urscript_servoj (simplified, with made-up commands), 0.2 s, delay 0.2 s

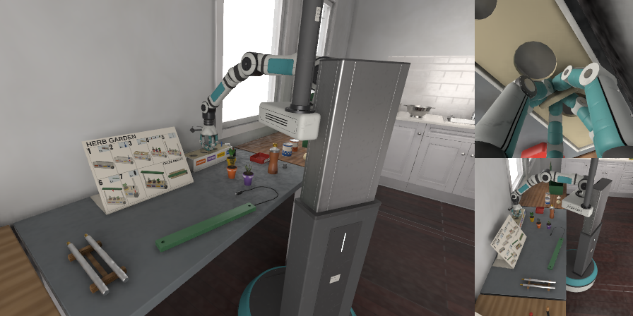R joints -24 78 52 0 49 84, 692 279 90, 1 0 -100, 51 -86 1, 11, tips 0 -7 146, 14 -7 140, 7 15 146, -8 15 146, -13 -7 141. Torso joints 877. Base. Camera -663 626 547, 87 -35 -35, -36 -93 4
servoj([-0.4169, 1.3690, 0.9116, -0.0085, 0.8493, 1.4621])
rq_move(237)
set_thumb([0.000, -0.007, 0.146])
set_index([0.014, -0.007, 0.140])
set_middle([0.007, 0.015, 0.146])
set_ring([-0.008, 0.015, 0.146])
set_little([-0.013, -0.007, 0.141])
set_torso([0.877])
set_base([0.000, 0.000, 0.0000])

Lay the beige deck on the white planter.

servoj([-0.4171, 1.3733, 0.9093, -0.0063, 0.8499, 1.4608])
rq_move(215)
set_thumb([0.000, -0.018, 0.146])
set_index([0.024, -0.010, 0.143])
set_middle([0.013, 0.020, 0.146])
set_ring([-0.014, 0.020, 0.146])
set_little([-0.025, -0.009, 0.144])
